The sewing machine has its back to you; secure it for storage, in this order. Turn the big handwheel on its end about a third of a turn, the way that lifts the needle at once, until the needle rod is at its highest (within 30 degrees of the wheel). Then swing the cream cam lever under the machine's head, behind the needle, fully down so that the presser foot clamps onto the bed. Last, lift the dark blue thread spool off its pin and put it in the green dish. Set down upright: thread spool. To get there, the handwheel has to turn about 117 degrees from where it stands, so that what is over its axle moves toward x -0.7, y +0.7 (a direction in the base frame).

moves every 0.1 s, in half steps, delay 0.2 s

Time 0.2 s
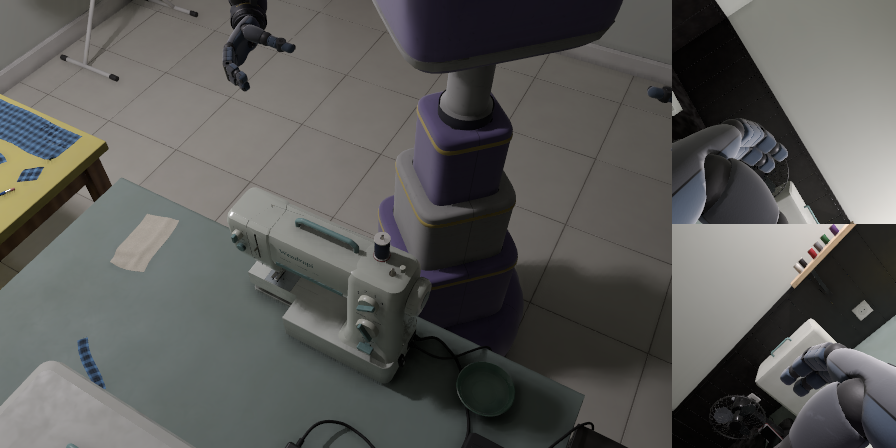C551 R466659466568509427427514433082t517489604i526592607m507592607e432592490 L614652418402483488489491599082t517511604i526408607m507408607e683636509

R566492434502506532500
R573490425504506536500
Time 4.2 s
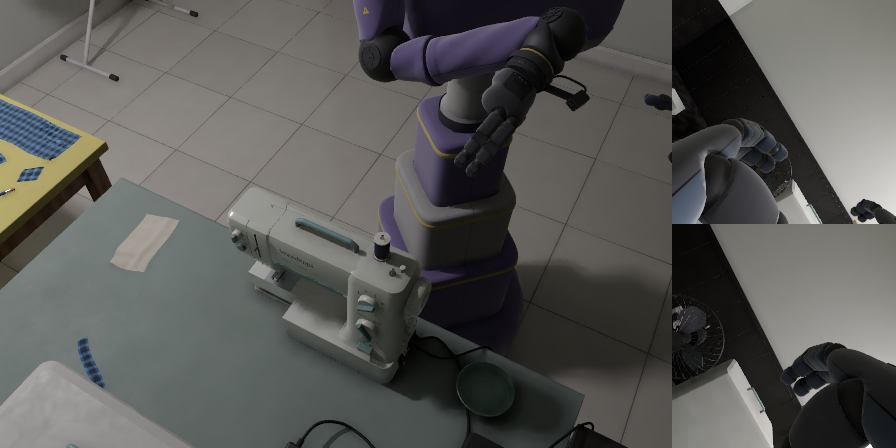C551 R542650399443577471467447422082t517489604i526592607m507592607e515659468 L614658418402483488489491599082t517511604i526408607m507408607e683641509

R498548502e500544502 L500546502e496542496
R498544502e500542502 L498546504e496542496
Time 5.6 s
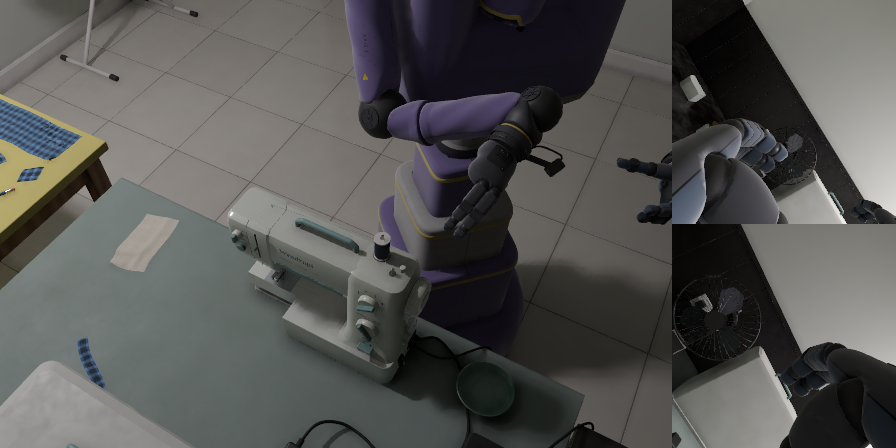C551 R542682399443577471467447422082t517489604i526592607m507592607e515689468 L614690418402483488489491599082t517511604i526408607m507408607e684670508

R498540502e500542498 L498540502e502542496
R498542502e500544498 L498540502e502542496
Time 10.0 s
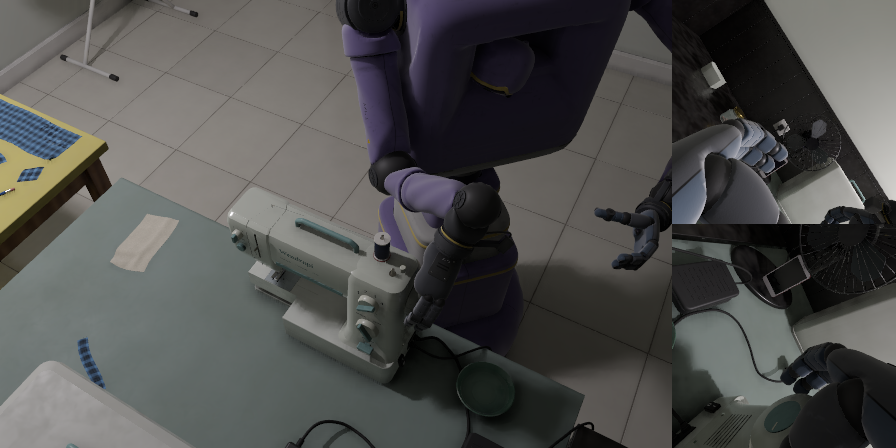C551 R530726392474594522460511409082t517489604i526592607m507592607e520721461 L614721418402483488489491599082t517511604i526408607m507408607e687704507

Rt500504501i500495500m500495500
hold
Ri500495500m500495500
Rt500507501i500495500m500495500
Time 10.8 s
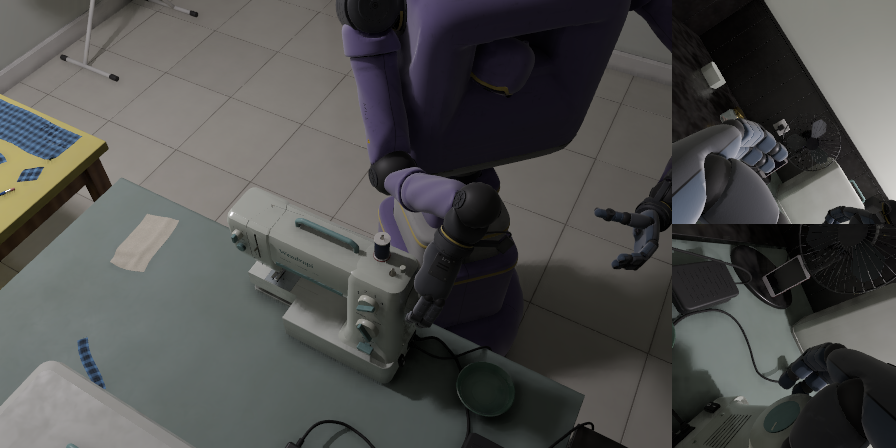C551 R530726392474594522460511409072t517497606i526585606m507585606e520721461 L614721418402483488489491599082t517511604i526408607m507408607e687704507

Rt500504500i500495500
Rt500504500
Rt500504500
Rt500499500
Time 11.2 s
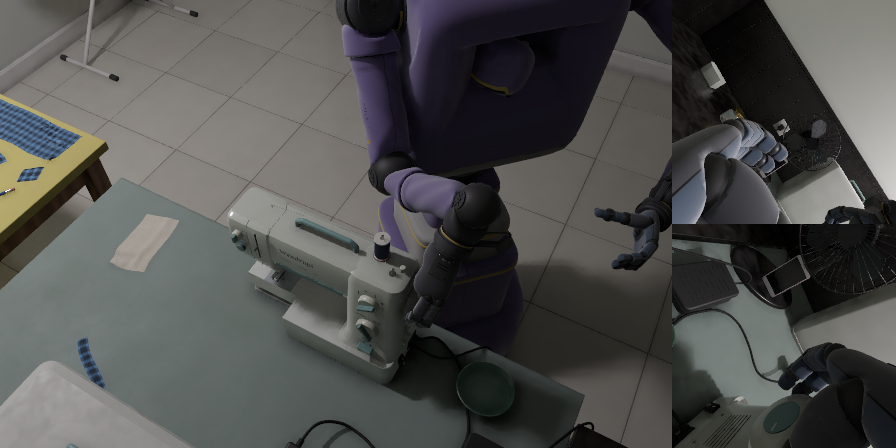C551 R530727392474594522460511409065t517503606i526584606m507584606e520721461 L614721418402483488489491599082t517511604i526408607m507408607e687704507

Rt500502500i500497500m500498500
Rt500507500i500493500m500496500
Rt500513500i500490500m500494500
hold
Rt500513500i500489501m500494501
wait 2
Ri500489500m500494500
hold
R500498504498500502500
R500498504490500506500
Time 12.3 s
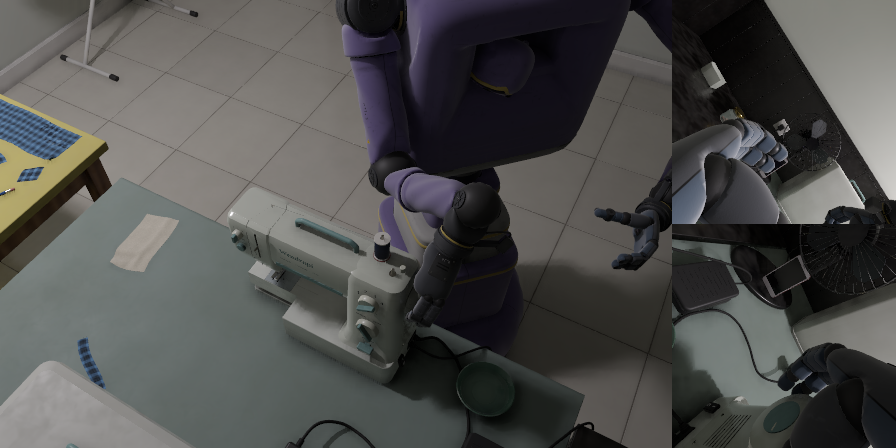C551 R530726392474594522460511409063t517504606i526583607m507583607e520721461 L614721418402483488489491599082t517511604i526408607m507408607e687704507

R500498506480500510500
R500498506474502514500
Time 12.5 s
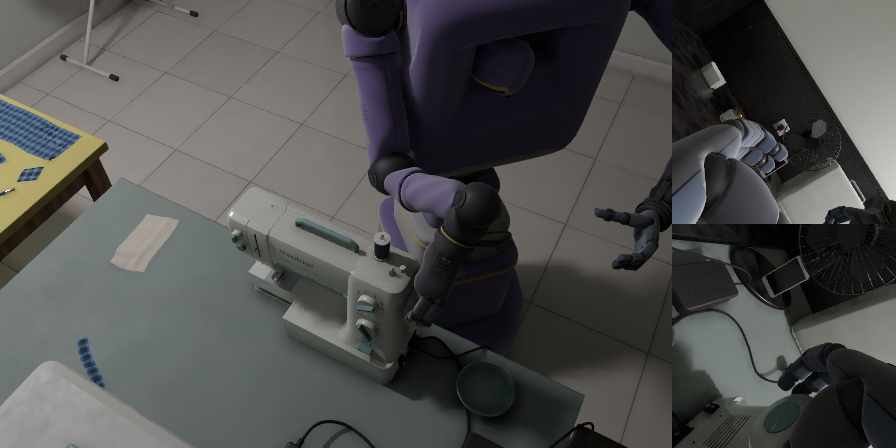C551 R530727392472594520460507409063t517504606i526583607m507583607e520721462 L614721418402483488489491599082t517511604i526408607m507408607e687704507

R500500506470502518500
R500500506468500520500
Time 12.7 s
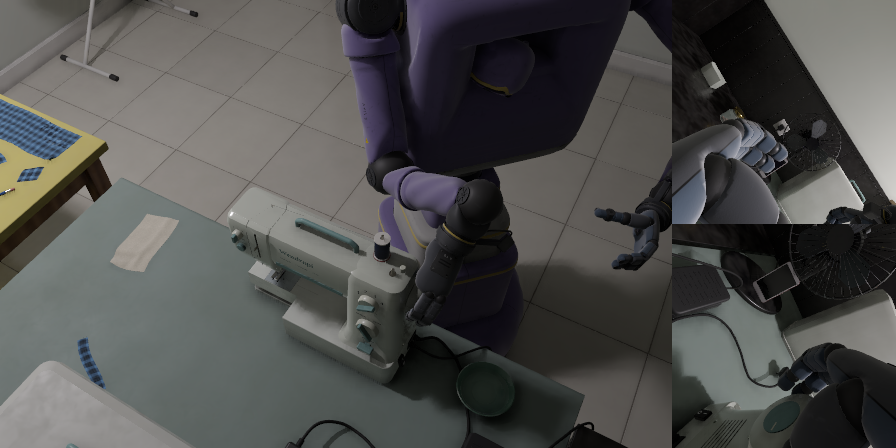C551 R530727392469594513460499408063t517504606i526583607m507583607e519722463 L614721418402483488489491599082t517511604i526408607m507408607e687704507

R500500506468500518500
R500500506466500518500
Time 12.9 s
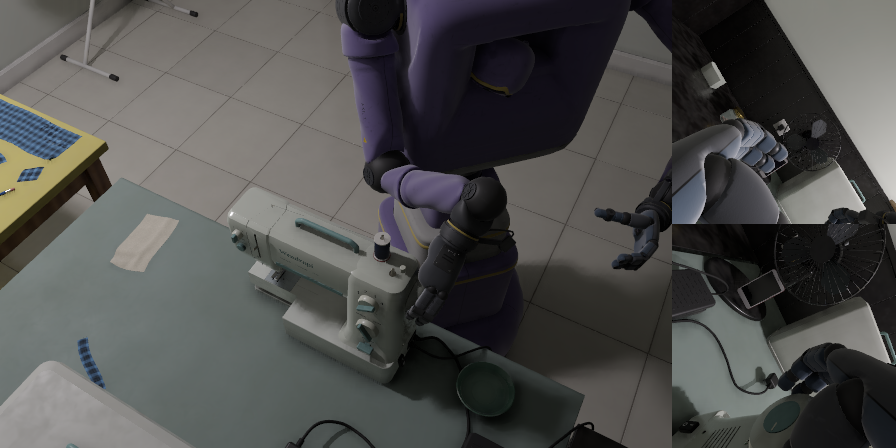C551 R530727392460592500461483410063t517504606i526583607m507583607e516725468 L614721418402483488489491599082t517511604i526408607m507408607e687704507

R500500506466500520500
R500500506468500520500
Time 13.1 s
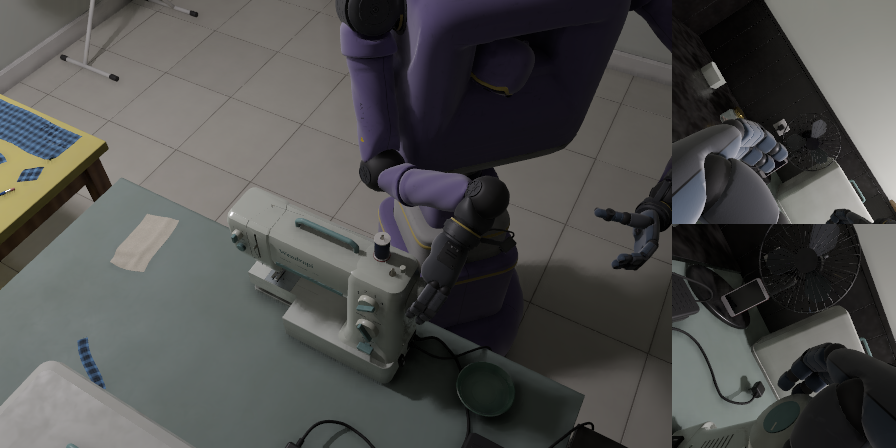C551 R530727392456589492462473412063t517504606i526583607m507583607e515726469 L614721418402483488489491599082t517511604i526408607m507408607e687704507

R498502506468500518500
R498502506466500518500
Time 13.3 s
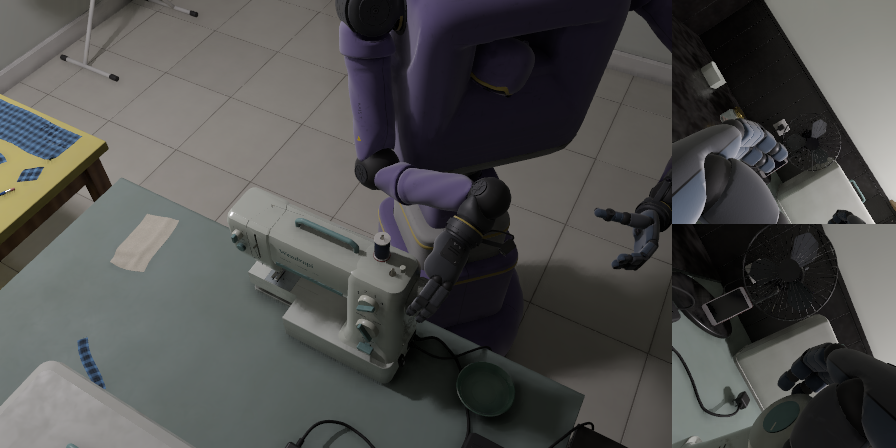C551 R530727392448583479465457417063t517504606i526583607m507583607e512728473 L614721418402483488489491599082t517511604i526408607m507408607e687704507

R498502504466502520500
R498502504466502520500
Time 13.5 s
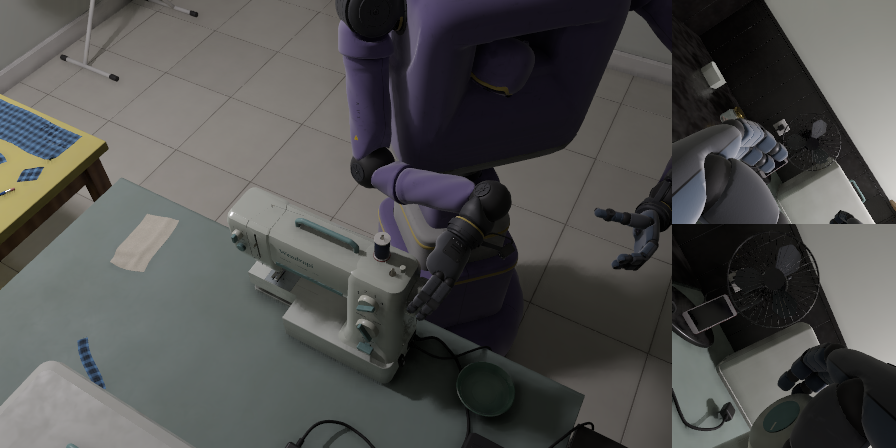C551 R530727392444578471468448421063t518504606i526583607m507583607e511729474 L614721418402483488489491599082t517511604i526408607m507408607e687704507

R498502504466500518500e480500502
R498502504466500518500
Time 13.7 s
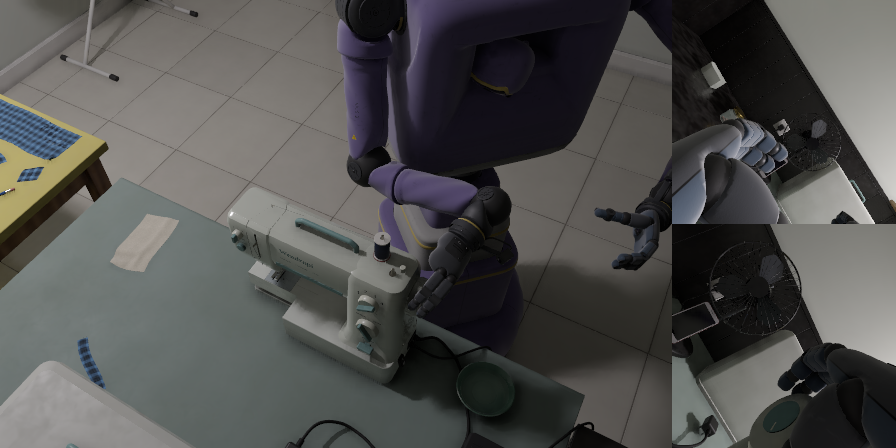C551 R530727392439570463471436428063t518504606i526583607m507583607e509730475 L614721418402483488489491599082t517511604i526408607m507408607e687704507

R498502504466500520500
R498502504468500518500
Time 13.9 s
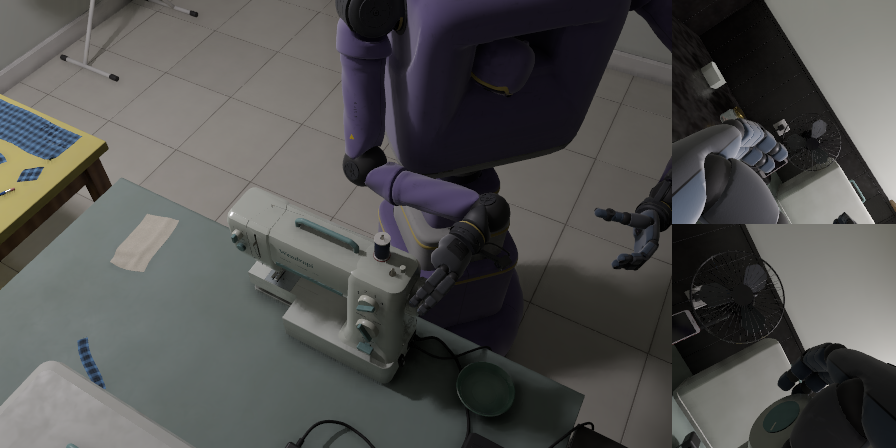C551 R530727392434560454476426437063t518504606i526583607m507583607e507730476 L614721418402483488489491599082t517511604i526408607m507408607e687704507

R498500504468500518500
R498500504466500518500
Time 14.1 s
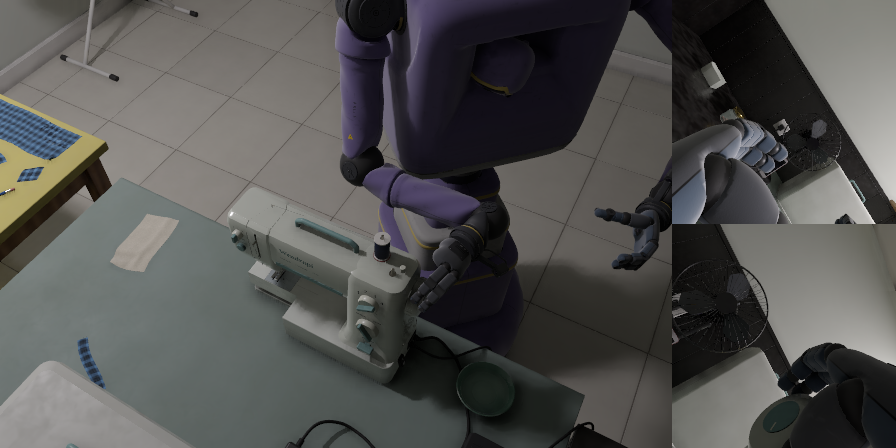C551 R530728392430547446483416448063t518504606i526583607m507583607e505730476 L614721418402483488489491599082t517511604i526408607m507408607e687704507

R498502504466500518500
R498500504466500518500
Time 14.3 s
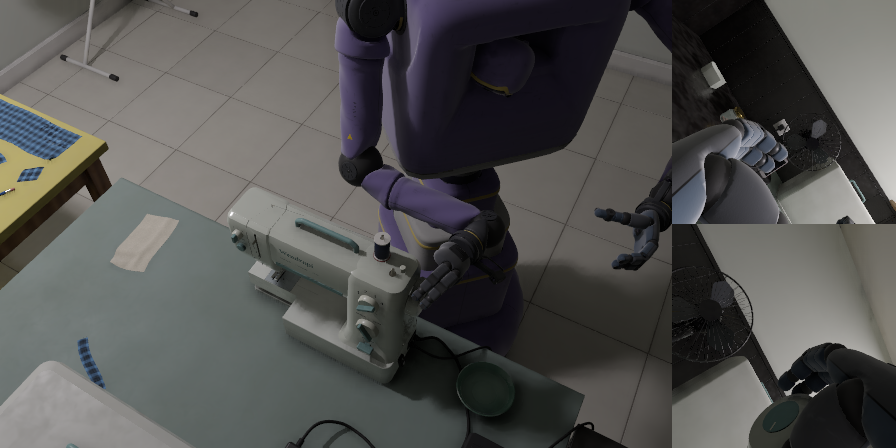C551 R530728392428538442488411456063t518504606i526583607m507583607e505730476 L614721418402483488489491599082t517511604i526408607m507408607e687704507

R498500504466500518500
R498500504466502518500
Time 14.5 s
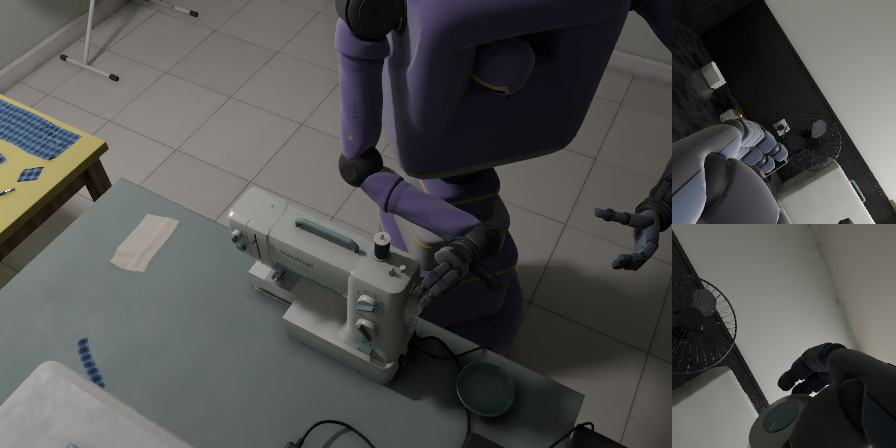C551 R530728392426526438494406467063t518504606i526583607m507583607e504729475 L614721418402483488489491599082t517511604i526408607m507408607e687704507

R498500502466502518500
R498502502466500518500
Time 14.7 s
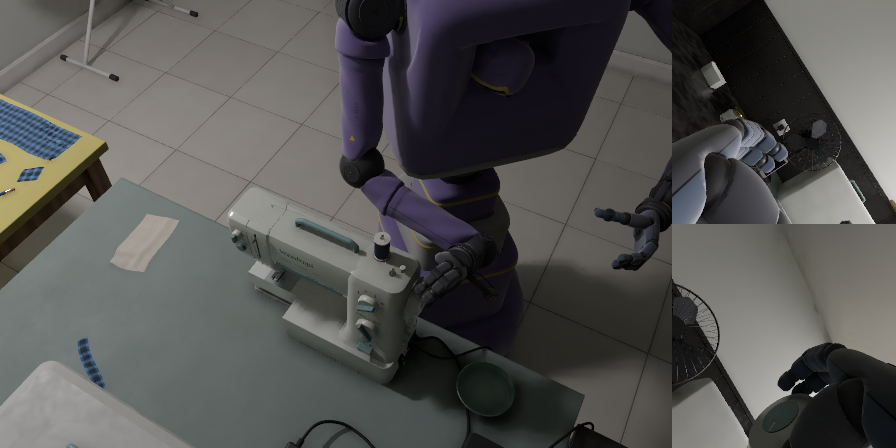C551 R530728392424513436501402479063t518504606i526583607m507583607e505729474 L614721418402483488489491599082t517511604i526408607m507408607e687704507

R498502502468500518500
R498500502468500518500t498513500i500490500
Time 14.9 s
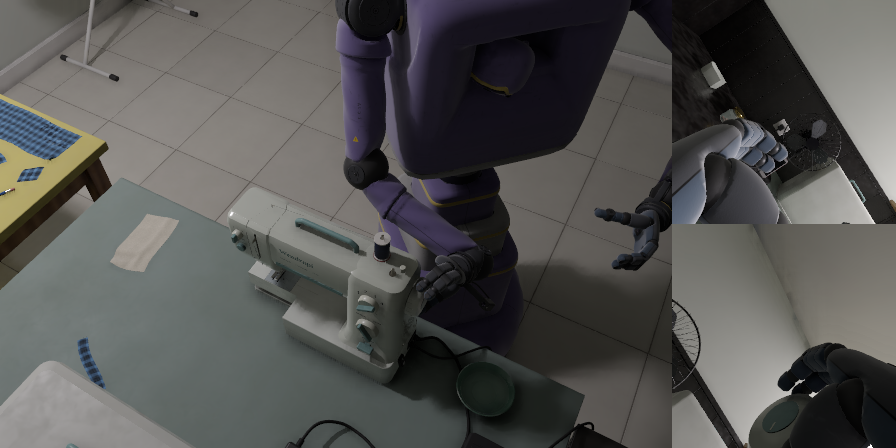C551 R530728391424496435510401494063t518504606i526583607m507583607e508727471 L614721418402483488489491599082t517511604i526408607m507408607e687704507

R498500504470500516500
R498498504474500514500
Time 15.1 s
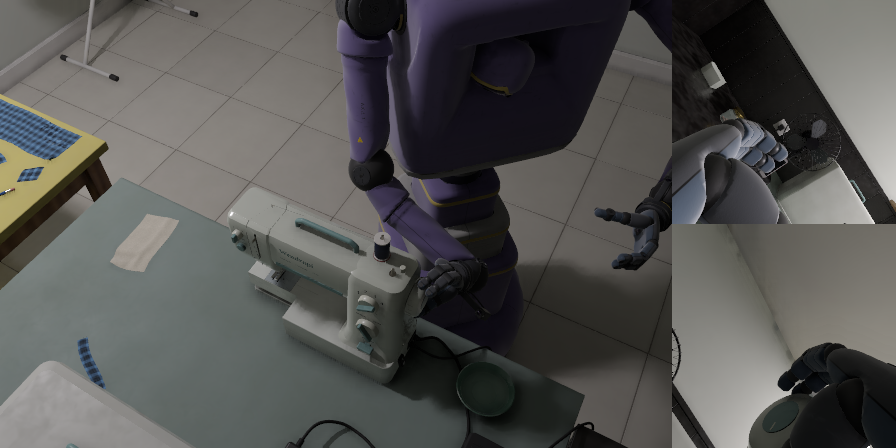C551 R530728391424484437517402506063t518504606i526583607m507583607e511726468 L614721418402483488489491599082t517511604i526408607m507408607e687704507

R500498504480500510500
R500498504
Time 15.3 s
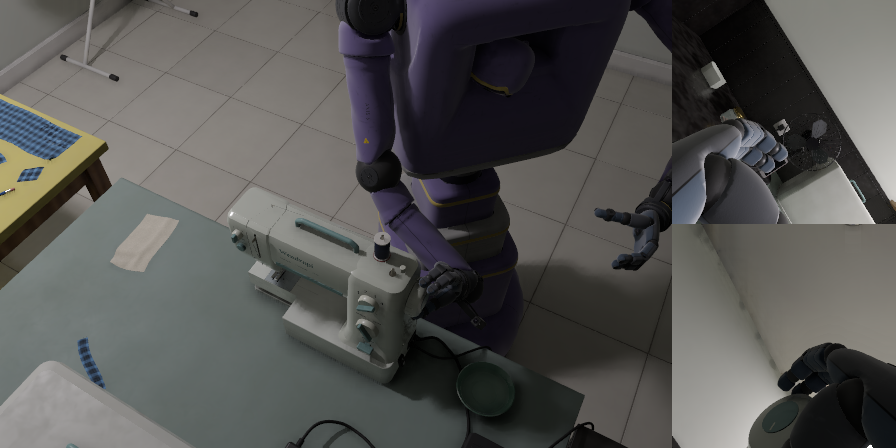C551 R530728391425476438521403513063t518504606i526582607m507582607e513725467 L614721418402483488489491599082t517511604i526408607m507408607e687704507

hold
hold
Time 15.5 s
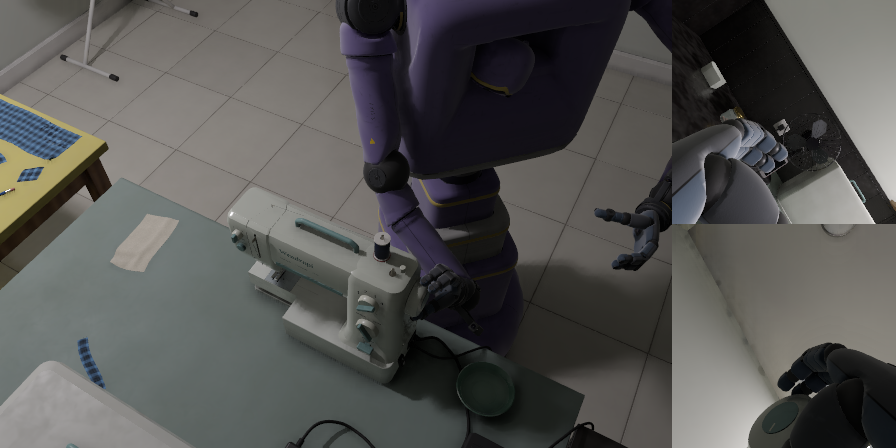C551 R530728391426469440524405519063t518503606i526582607m507582607e517724465 L614721418402483488489491599082t517511604i526408607m507408607e687704507

R498496502500500500500
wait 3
Rt499510500i500493500m500497500
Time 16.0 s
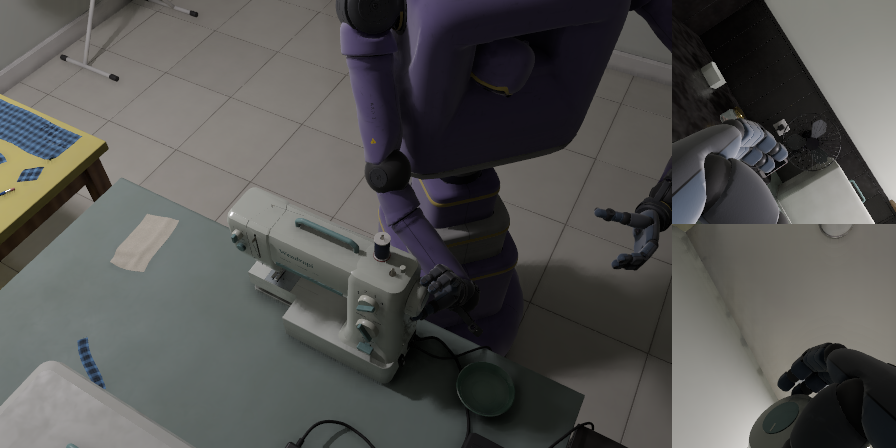C551 R530728391427469440524405519063t517503606i526582607m507582607e518723464 L614721418402483488489491599082t517511604i526408607m507408607e687704507

R500496504t500503500i500498500m500499500
R500498506t500499500i500501500m500501500
Rt500497500i500504500m500504500
Rt500494500i500505500m500506500
Rt500487498i500508500m500510500
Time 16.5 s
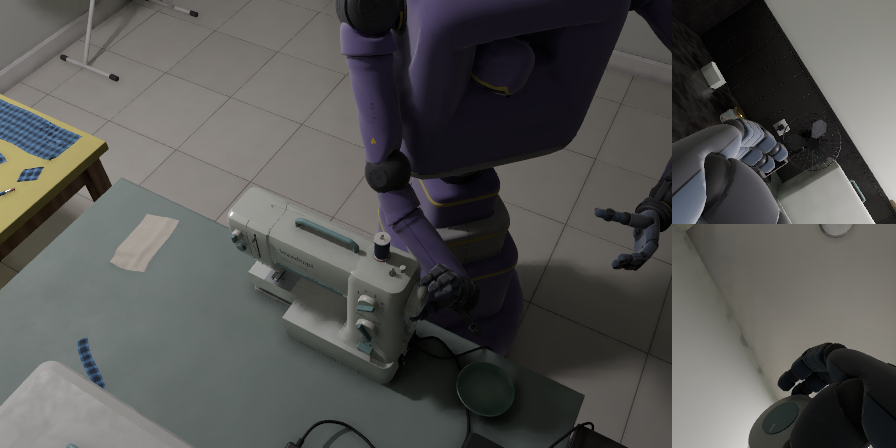C551 R530728391426469440524405519066t518502606i526583606m507583606e518723465 L614721418402483488489491599082t517511604i526408607m507408607e687704507

R498496502t500489498m500507500
Rm500504500
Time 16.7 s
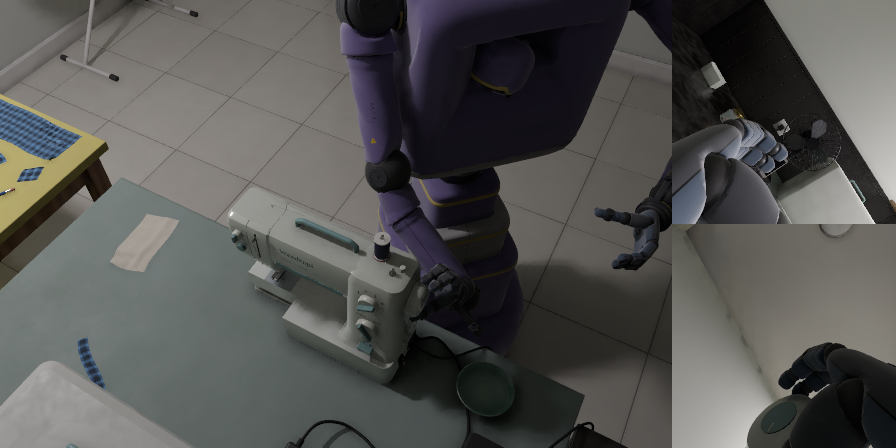C551 R530728391426469440524405519071t517499606i526586607m507586607e518723465 L614721418402483488489491599082t517511604i526408607m507408607e687704507

Rm500501500
Rt499499500
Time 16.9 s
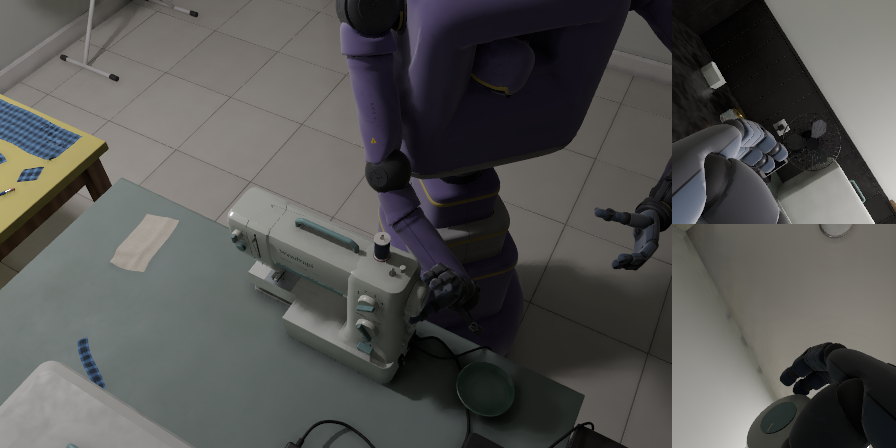C551 R530728391426469440524405519082t518491605i526591607m507591607e518723465 L614721418402483488489491599082t517511604i526408607m507408607e687704507

hold
hold
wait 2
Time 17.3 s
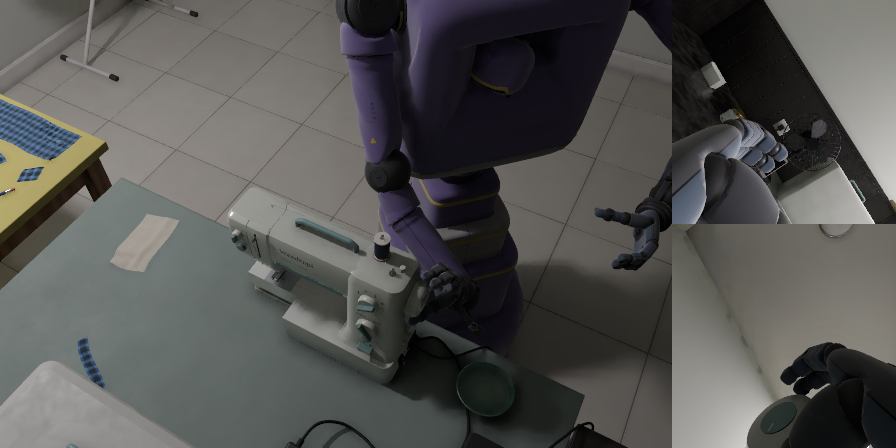C551 R530728391426469440524405519082t517488604i526592607m507592607e518723465 L614721418402483488489491599082t517511604i526408607m507408607e687704507

R500498504
R508500510
R518504520
R528510530500500498500
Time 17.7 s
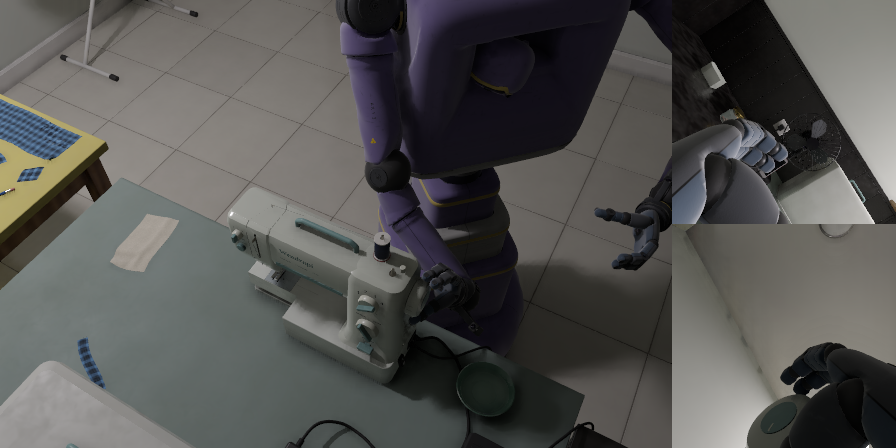C551 R530728391426469440524405519082t517489604i526592607m507592607e518723465 L614721418402483488489491599082t517511604i526408607m507408607e687704507

R532514540502500496500e532514536
R526516554510494490500e498530556
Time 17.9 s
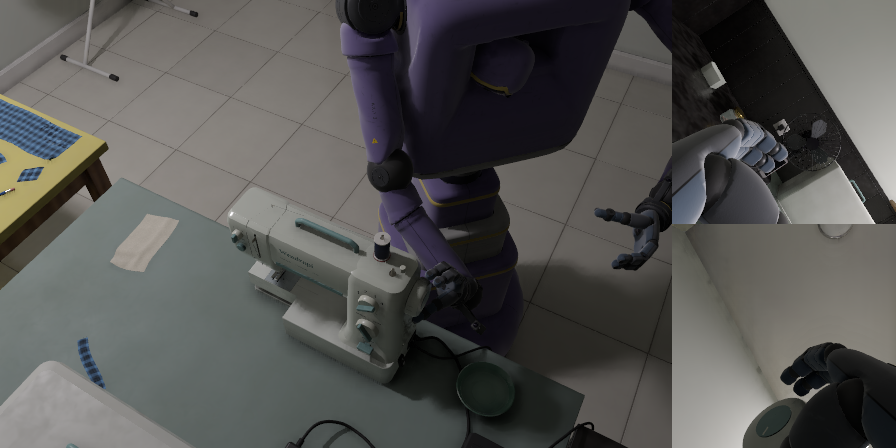C551 R532729393426469440524405519082t517489604i526592607m507592607e519724466 L614721418402483488489491599082t517511604i526408607m507408607e687704507

R516516564514490486500
R507516572518486482500
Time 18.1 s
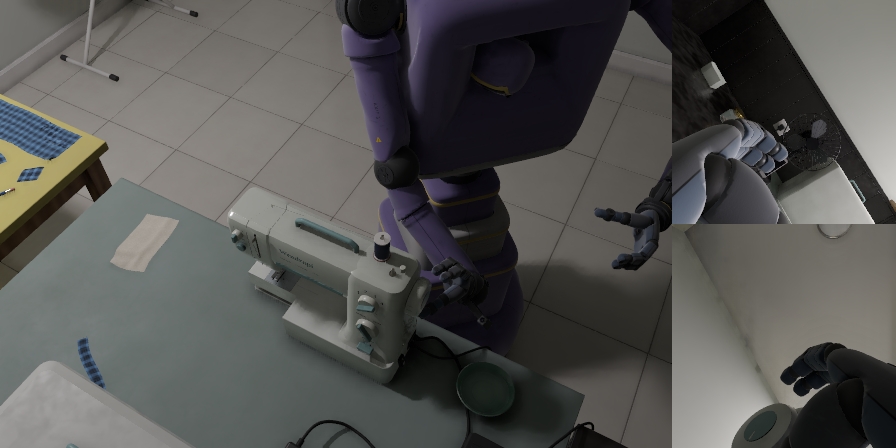C551 R536731397426470440523404519082t517489604i526592607m507592607e523726470 L614721418402483488489491599082t517511604i526408607m507408607e687704507

R501516576522484480500
R493516578522484478500
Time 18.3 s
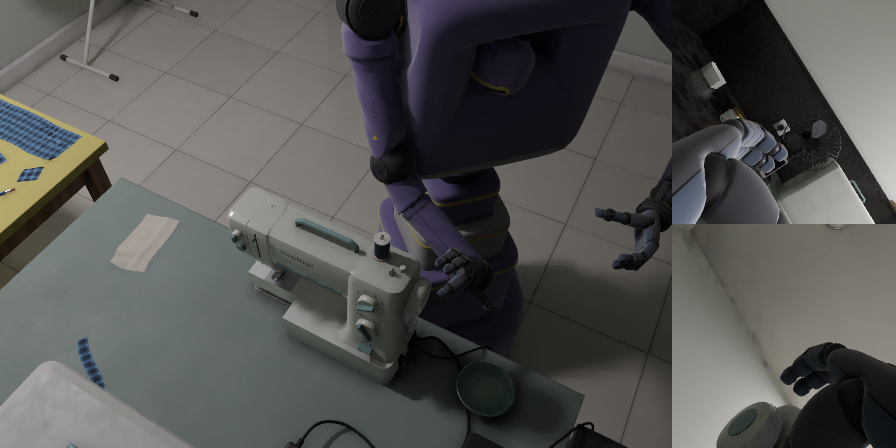C551 R538734406428480434515402513082t517489604i526592607m507592607e517732482 L614721418402483488489491599082t517511604i526408607m507408607e687704507

R485516578522484478500
R471516574522484478500e437508578
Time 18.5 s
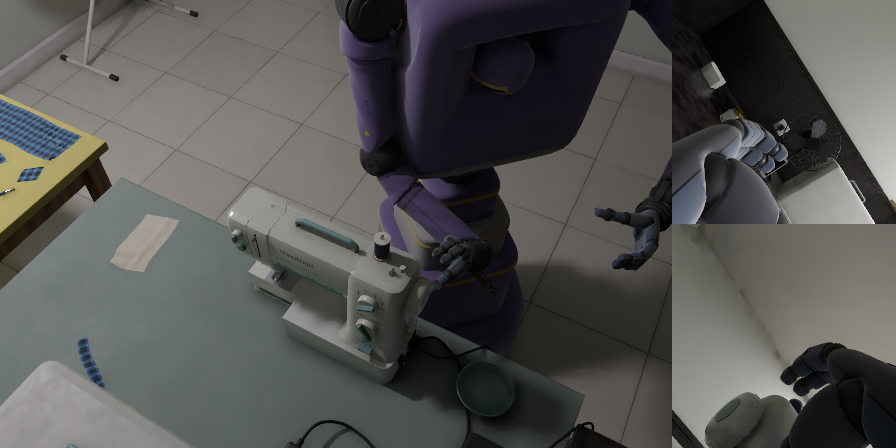C551 R539736412430489429509401507082t517489604i526592607m507592607e514733487 L614721418402483488489491599082t517511604i526408607m507408607e687704507

R457518572522484478500e427500575
R441520570522484478500e421492581
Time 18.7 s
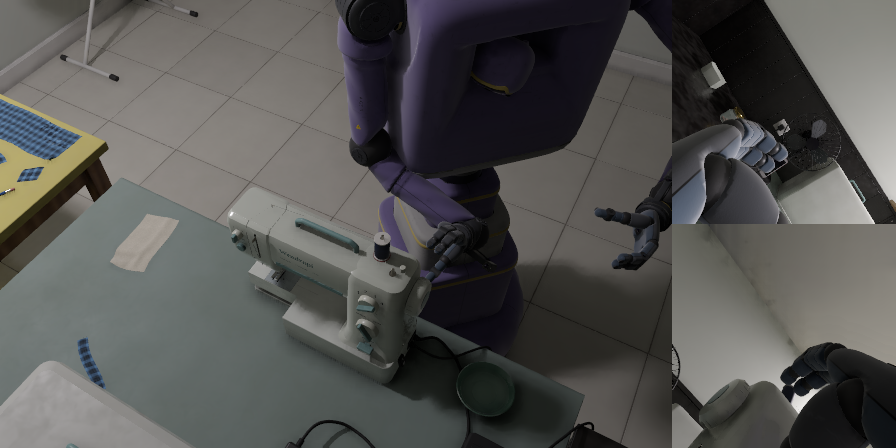C551 R537739422435504424498400496082t517489604i526592607m507592607e505736501 L614721418402483488489491599082t517511604i526408607m507408607e687704507

R429518569522484478500e421480593
R418518567520486478500
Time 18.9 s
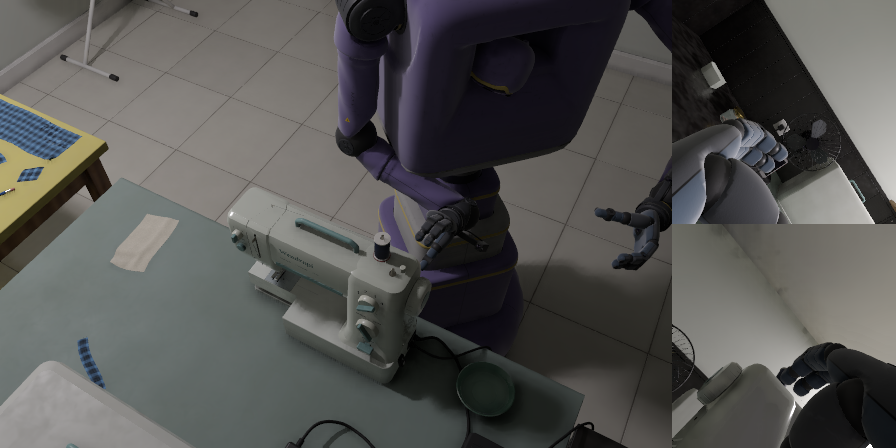C551 R532741429441516421490401487082t517489604i526592607m507592607e496735510 L614721418402483488489491599082t517511604i526408607m507408607e687704507

R414518565520486480500
R414518563520486480500
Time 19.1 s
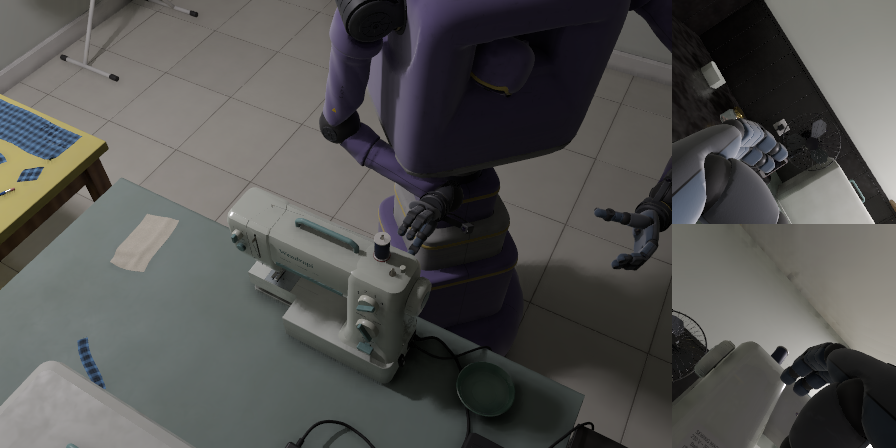C551 R524744436448528419483404478082t517489604i526592607m507592607e487731520 L614721418402483488489491599082t517511604i526408607m507408607e687704507

R414518563520484480500
R414518563520486480500
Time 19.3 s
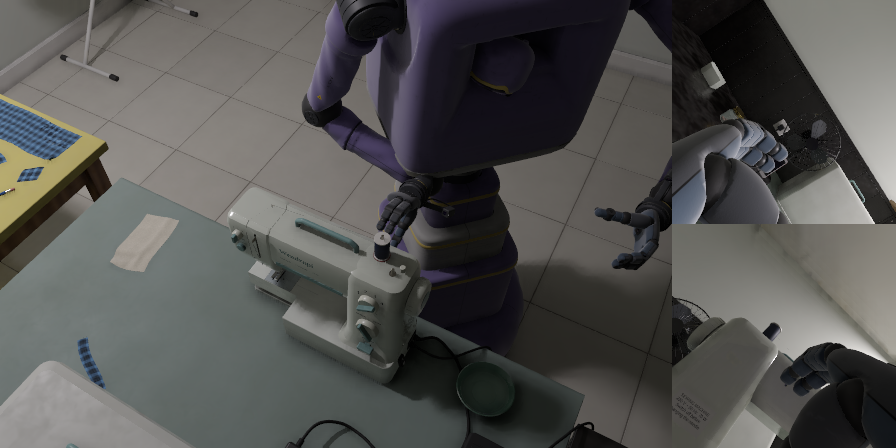C551 R517746442453535419479407471082t517489604i526592607m507592607e481729524 L614721418402483488489491599082t517511604i526408607m507408607e687704507

R414518561520486480500e400418519
R412516557520486478500e400408501
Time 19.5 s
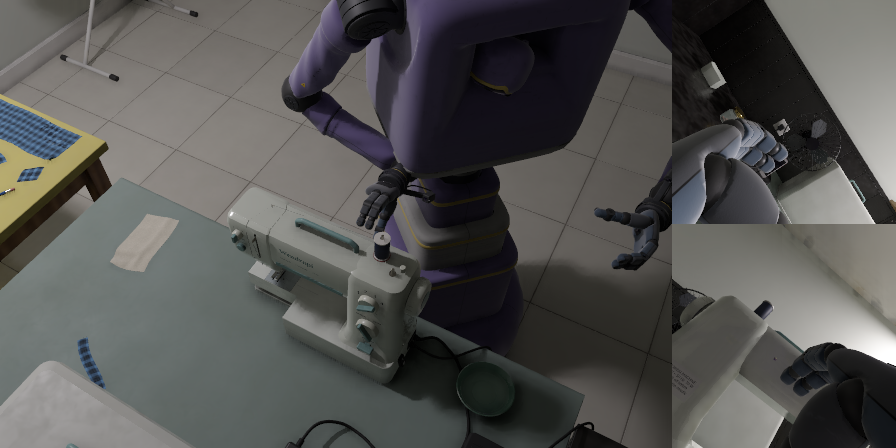C551 R508749448462545419474411463082t517489604i526592607m507592607e470722529 L614721418402483488489491599082t517511604i526408607m507408607e687704507

R410512551520484478500e404400481
R418508539518486482500e418406465
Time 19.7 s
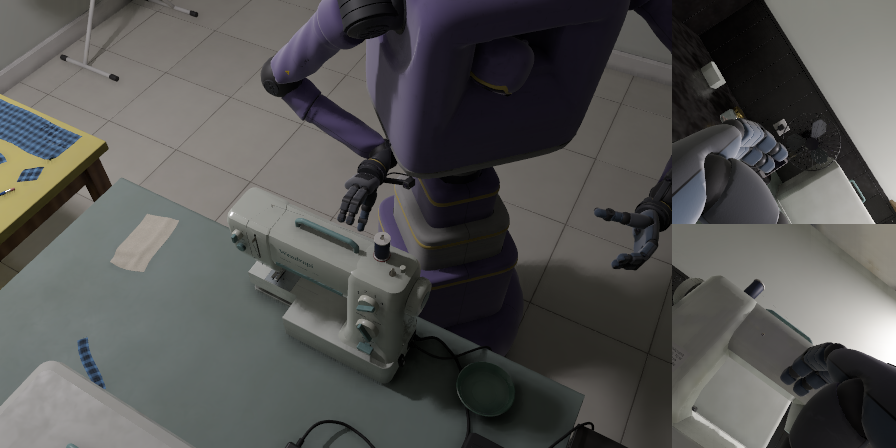C551 R499751455470554421470417454082t517489604i526592607m507592607e459713531 L614721418402483488489491599082t517511604i526408607m507408607e687704507

R432504521516490486500e438422456
R456500510510494492500
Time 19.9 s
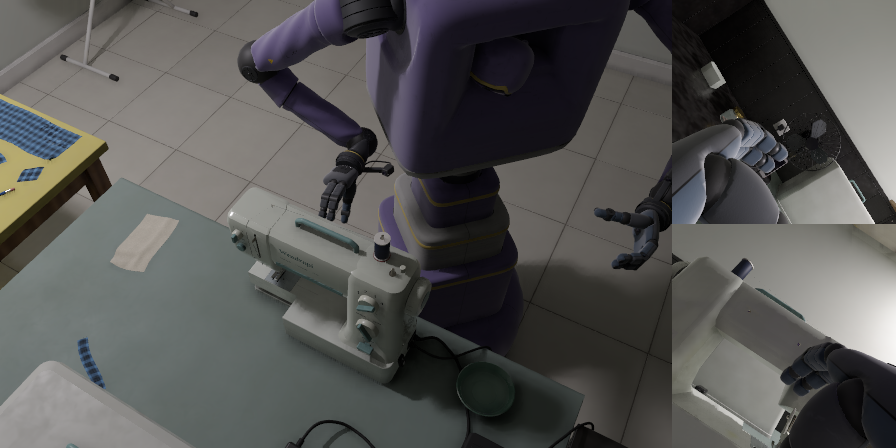C551 R490753460480563425466423445082t517489604i526592607m507592607e448702530 L614721418402483488489491599082t517511604i526408607m507408607e687704507

hold
hold
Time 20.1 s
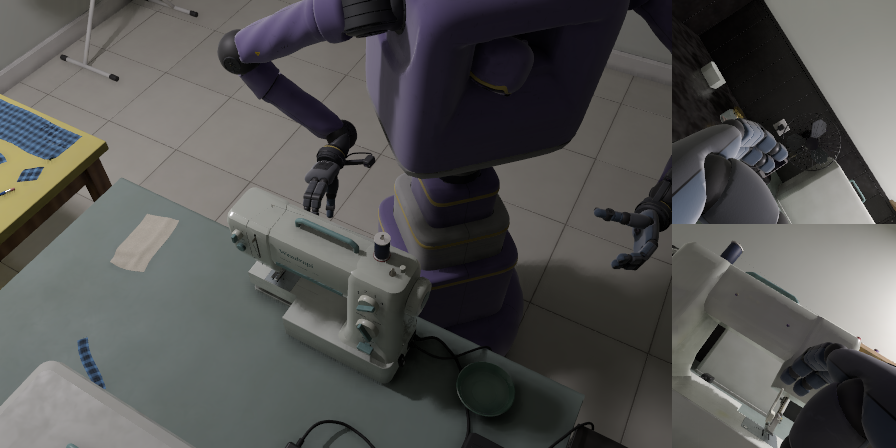C551 R481754463488569429464430438082t517489604i526592607m507592607e440691523 L614721418402483488489491599082t517511604i526408607m507408607e687704507

R500496502500502500500
hold
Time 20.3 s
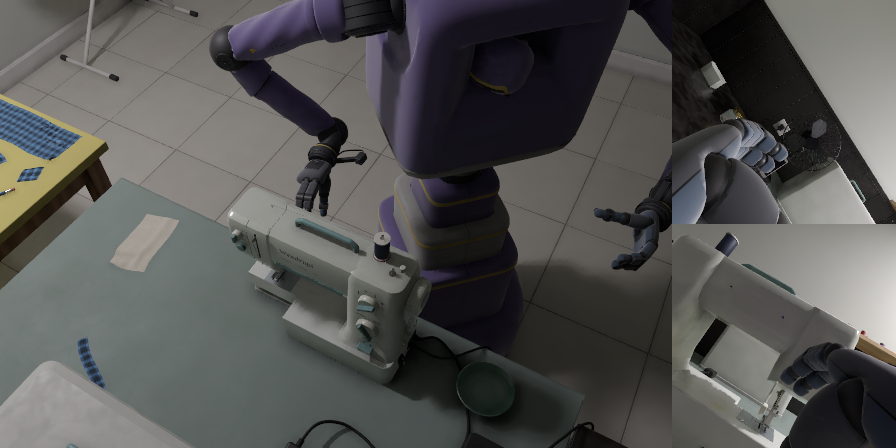C551 R480754463489570429464431437082t517489604i526592607m507592607e440690523 L614721418402483488489491599082t517511604i526408607m507408607e687704507

R500498500
R500504498
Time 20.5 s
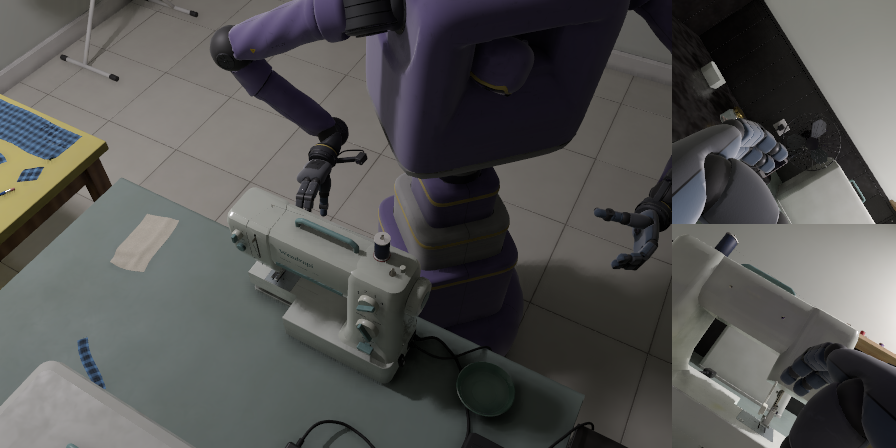C551 R480754463489570429464431438082t517489604i526592607m507592607e440690523 L614721418402483488489491599082t517511604i526408607m507408607e687704507

R498512494
R498520490
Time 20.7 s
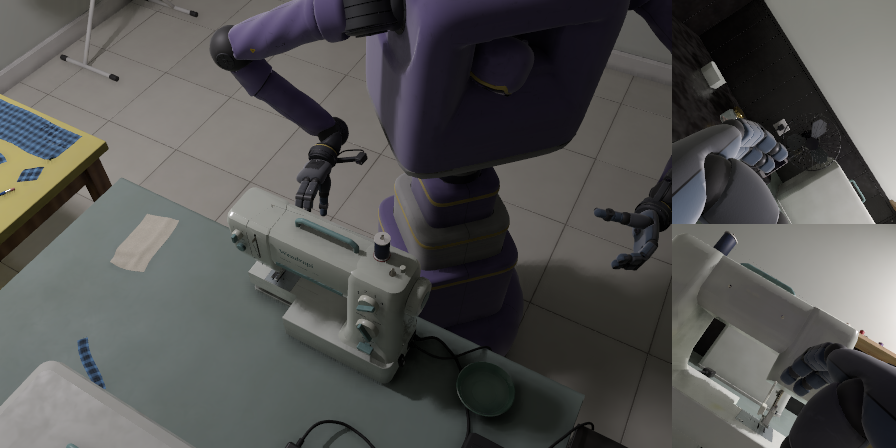C551 R480754463489570429463431438082t517489604i526592607m507592607e440690523 L614721418402483488489491599082t517511604i526408607m507408607e687704507

R498524488
R496528488
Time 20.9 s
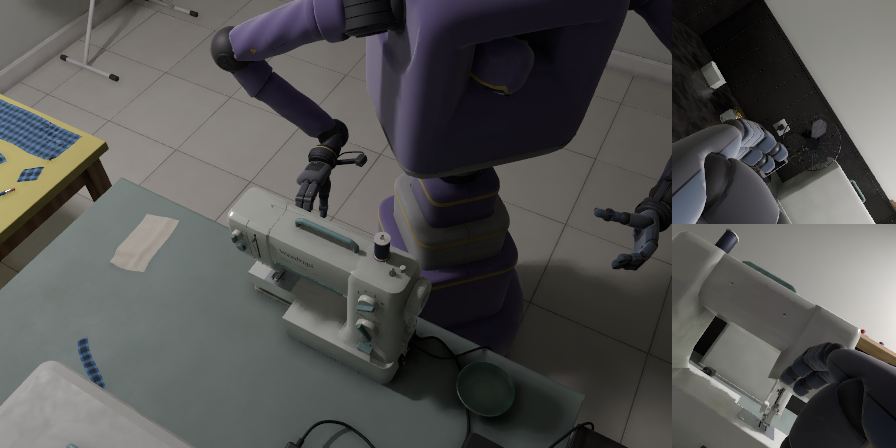C551 R480756462489570429464431438082t517489604i526592607m507592607e440691523 L614721418402483488489491599082t517511604i526408607m507408607e687704507

R494528486
R494528486
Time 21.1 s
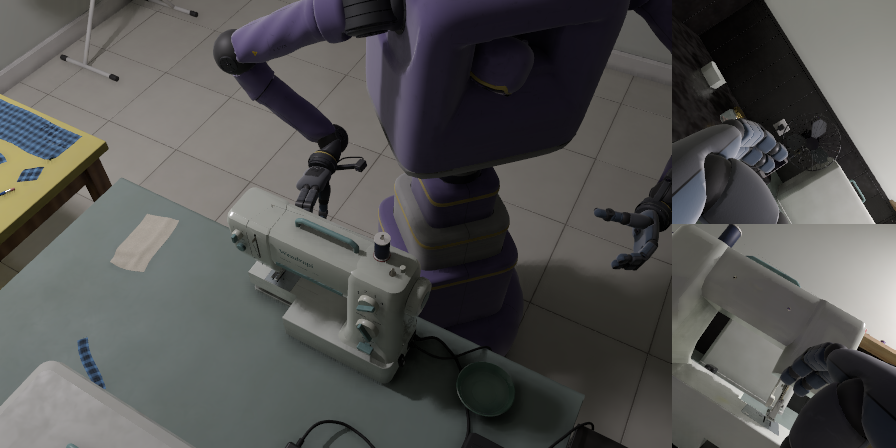C551 R480758461489570429463431438082t517489604i526592607m507592607e441693523 L614721418402483488489491599082t517511604i526408607m507408607e687704507

R492526486
R488522482
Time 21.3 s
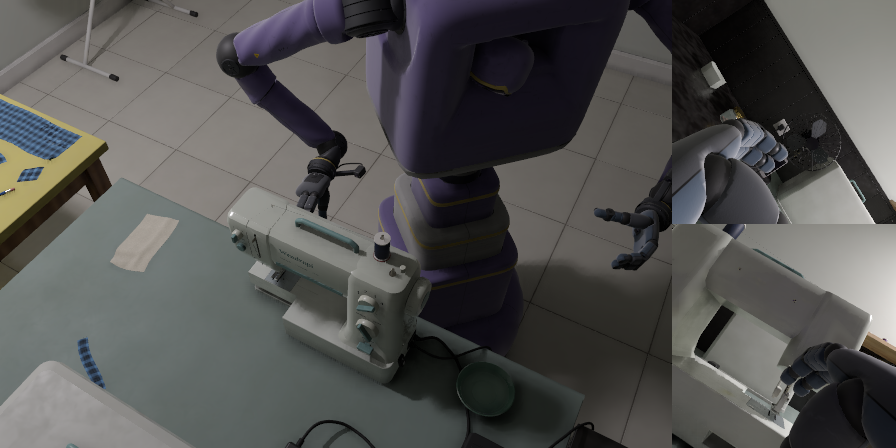C551 R479762459489570429464431438082t517489604i526592607m507592607e443696523 L614721418402483488489491599082t517511604i526408607m507408607e687704507

R486518478
R486512478m500499500
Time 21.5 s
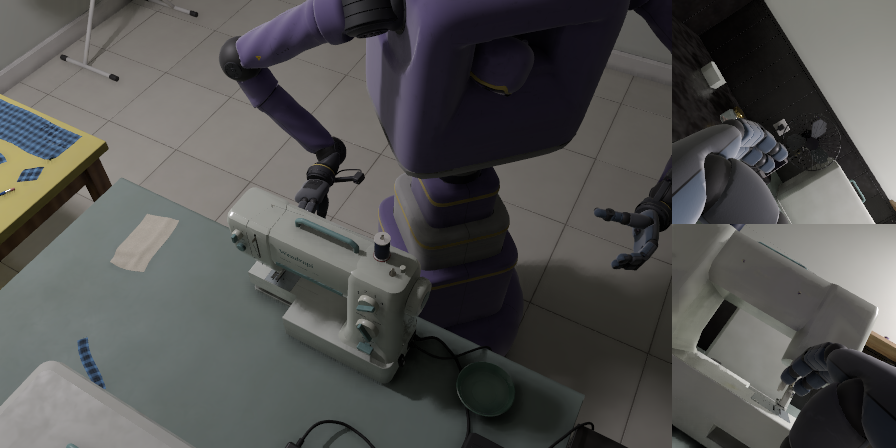C551 R478765457489569429464431438082t517489604i526593606m507593606e444697523 L614721418402483488489491599082t517511604i526408607m507408607e687704507

R488506482i500498500
R492502488
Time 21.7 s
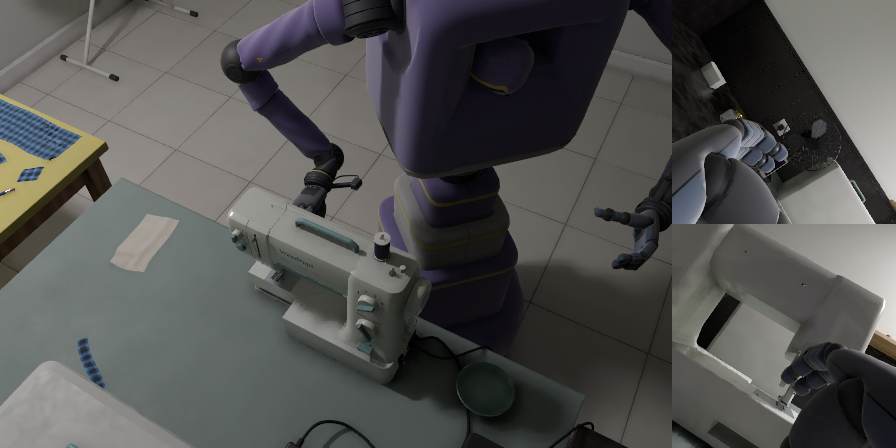C551 R477767455489569429464430438082t517489604i526593606m507593606e444699522 L614721418402483488489491599082t517511604i526408607m507408607e687704507

hold
hold
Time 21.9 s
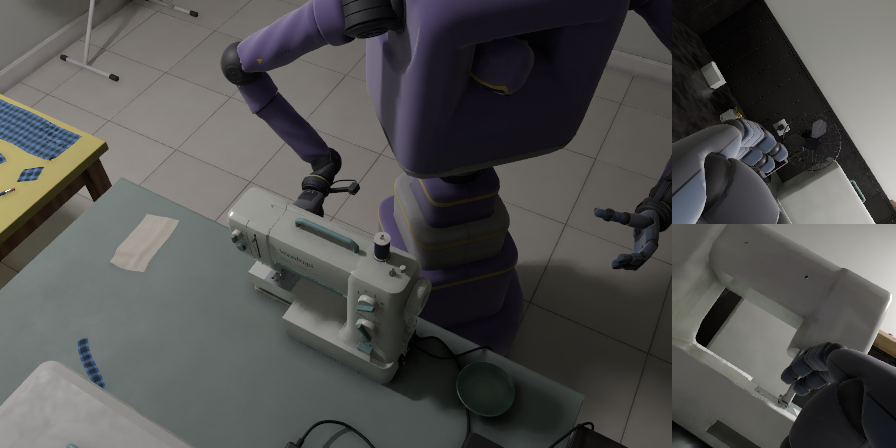C551 R476768453488570429464431438082t517488604i526593606m507593606e444699521 L614721418402483488489491599082t517511604i526408607m507408607e687704507

R500496502i500500501
Rt500503501i500497500m500497500
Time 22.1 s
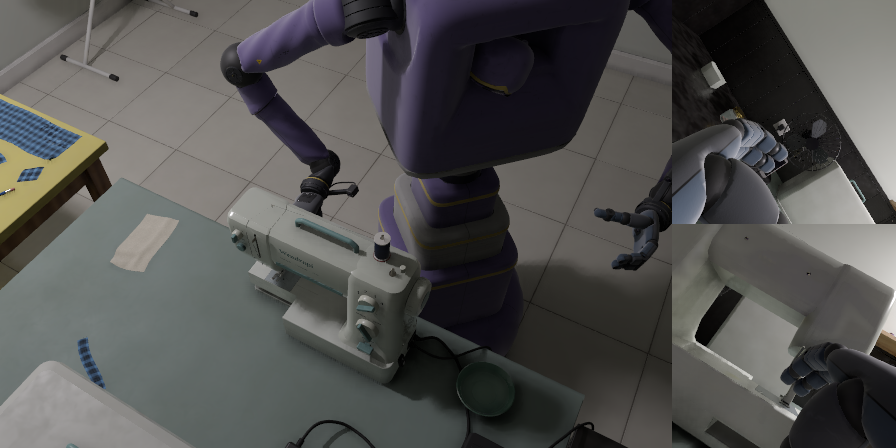C551 R475768452489570429464431438082t517488604i526592606m507592606e444699521 L614721418402483488489491599082t517511604i526408607m507408607e687704507

R516498514t500512502i500488500m500488500
R538496532i500488500m500488500
